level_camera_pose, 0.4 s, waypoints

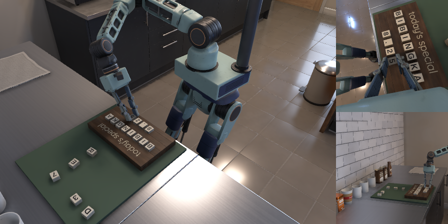R -142 742 863, 38 86 -35, -68 0 -73, 29. Base. Camera 806, 1 65 76, 100 -1 0
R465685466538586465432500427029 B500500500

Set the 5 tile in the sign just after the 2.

R465685466537586465432500427039
